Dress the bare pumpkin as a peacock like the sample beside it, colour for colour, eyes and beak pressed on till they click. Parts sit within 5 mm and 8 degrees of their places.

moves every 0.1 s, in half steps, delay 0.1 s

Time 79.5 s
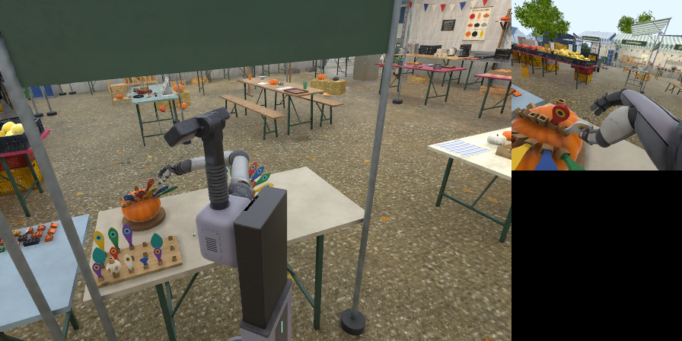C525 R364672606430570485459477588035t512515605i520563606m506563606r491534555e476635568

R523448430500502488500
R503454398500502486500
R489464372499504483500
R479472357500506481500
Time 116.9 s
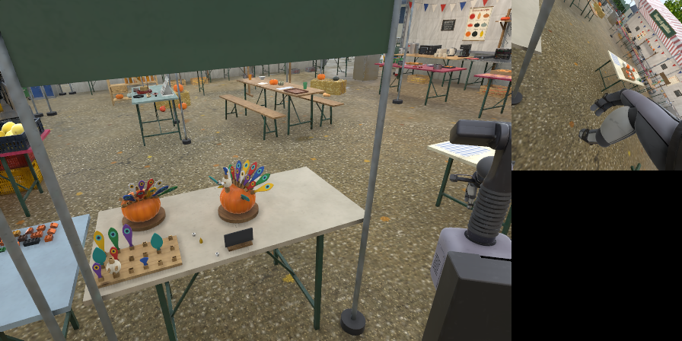C525 R674643466500600500553500585035t512515605i519563605m505563605r491534555e729601410

hold
hold
hold
hold
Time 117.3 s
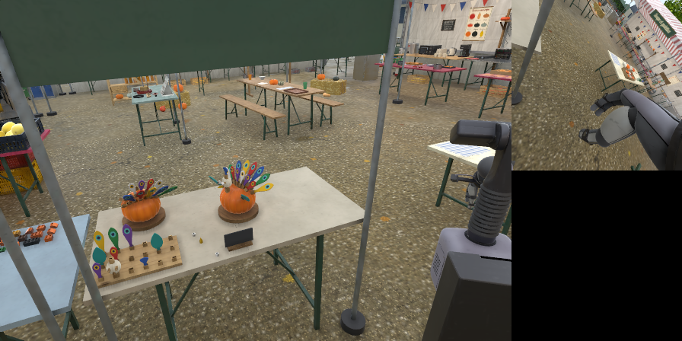C525 R674643466500600500553500585035t512515605i519563605m505563605r491534555e729602410

B501500499
B506499494
B513497488
B520495481
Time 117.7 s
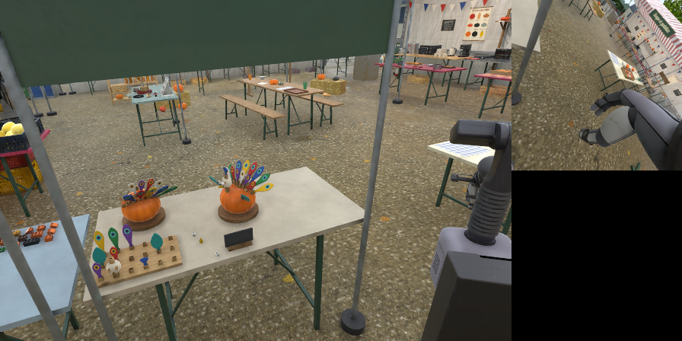C525 R675642466500600500554500584035t512515605i519563605m505563605r491534555e729602410

B526493474
B532492468
B538490463
B544489457
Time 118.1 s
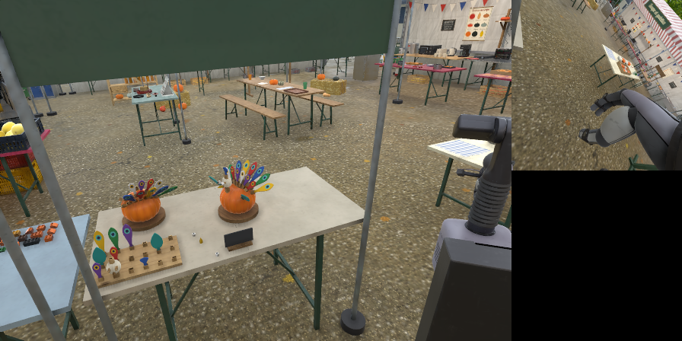C525 R690642475500600500562500579035t512515605i519563605m505563605r491534555e738602414

B549487452
B553486447
B557484443
B561483439
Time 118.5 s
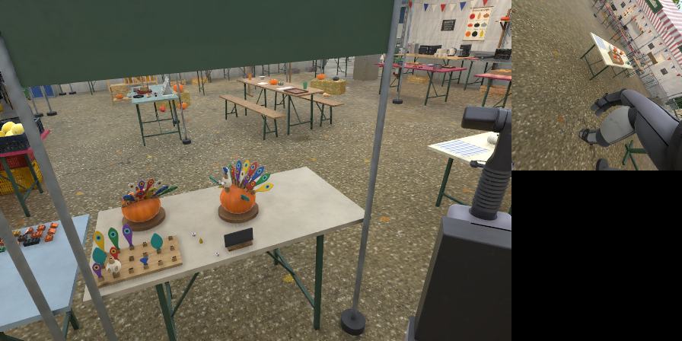C525 R714643485500600500573500568035t512515605i519563605m505563605r491534555e752602417

B564481436
B566480434
B568480432
B570480430
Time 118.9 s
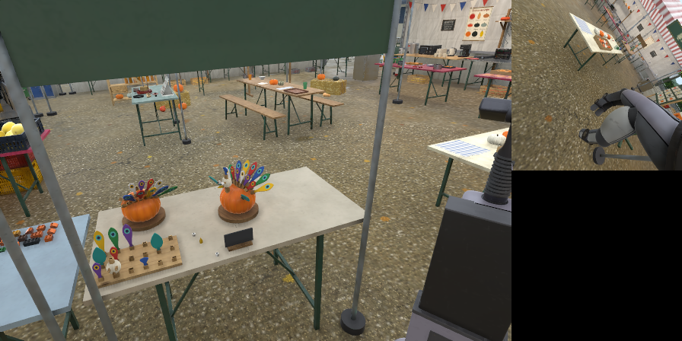C525 R742643492500600500584500555035t512515605i519563605m505563605r491534555e766602418

B571480429
B571479429
B570479430
B568480431
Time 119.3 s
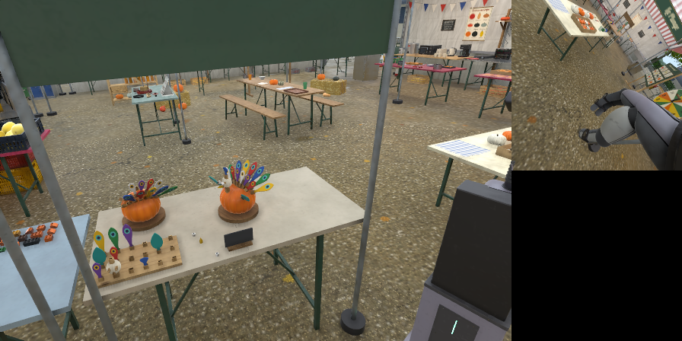C525 R783643493500600500594500533035t512515605i519563605m505563605r491534555e791602415

B567481433
B565481435
B562482438
B558484442
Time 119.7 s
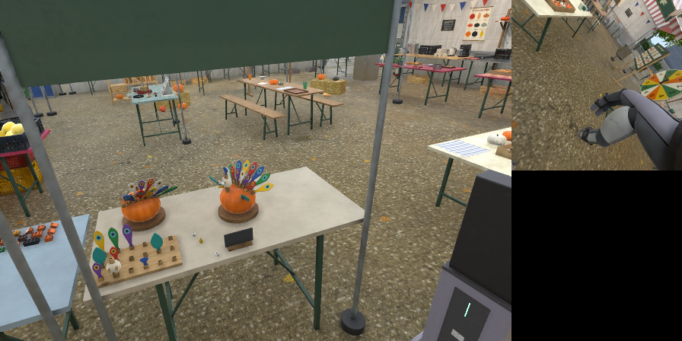C525 R812643488500600500599500517035t512515605i519563605m505563605r491534555e804602411

B554485446
B550486450
B545488455
B540490461
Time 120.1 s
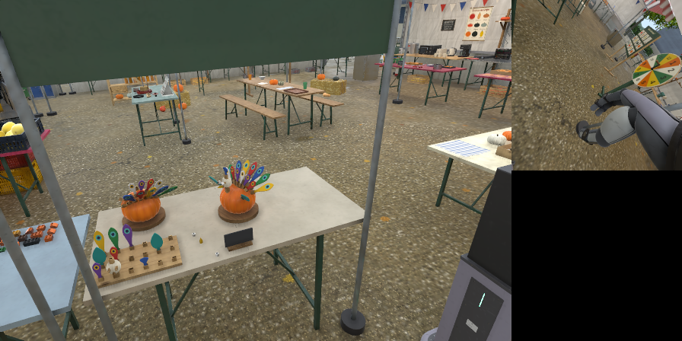C525 R839643477500600500600500499035t512515605i519563605m505563605r491534555e820602402

B534491467
B527493472
B521495478
B515497485
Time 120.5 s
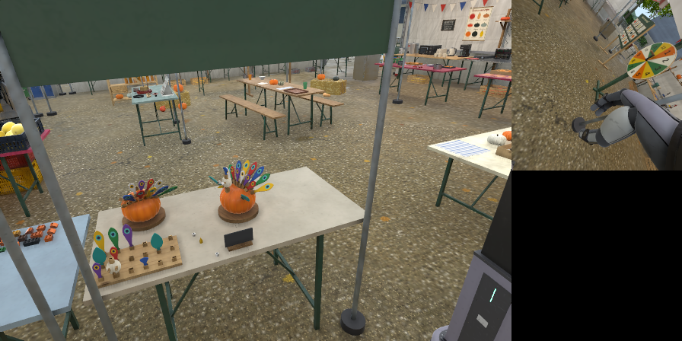C525 R852643471500600500600500491035t512515605i519563605m505563605r491534555e825602398

B508498492
B502500498
B500503500
B500508500
